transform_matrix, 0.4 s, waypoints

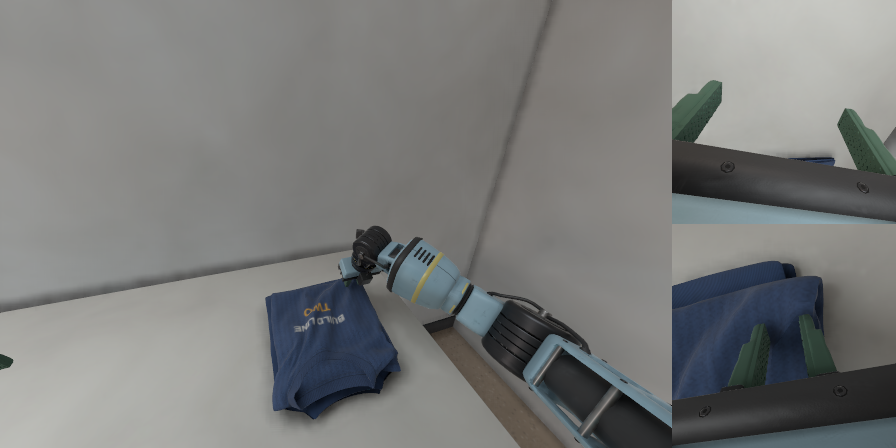R 714 -241 888, 47 2 -88, 2 -100 -1, 29. L 459 344 1037, 26 0 -97, 97 1 26, 110. Base. Head -17 26. Camera 199 -27 1349, 86 -27 -43, -30 -96 0
right matrix: 0.881 0.022 0.472 0.714 0.015 -1.000 0.019 -0.241 0.473 -0.010 -0.881 0.888; gripper: 0.029
left matrix: -0.008 0.966 0.258 0.459 1.000 0.010 -0.005 0.344 -0.007 0.258 -0.966 1.037; gripper: 0.110
base: 0.000 0.000 0.000
head: -0.301 0.450

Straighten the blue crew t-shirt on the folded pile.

right matrix: 0.880 0.022 0.474 0.726 0.015 -1.000 0.019 -0.240 0.474 -0.010 -0.880 0.872
